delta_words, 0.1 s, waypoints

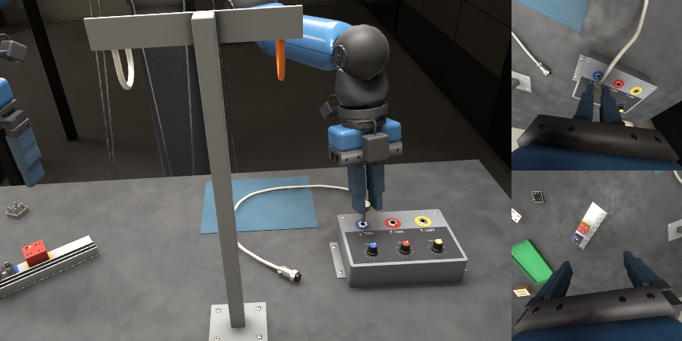R -355 312 496, 0 100 0, 98 0 -18, 94. L 147 435 556, 7 97 -25, 97 0 25, 17. Camera 530, -3 55 83, 100 5 0

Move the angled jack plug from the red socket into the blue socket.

R right 0 L down 5 close 17
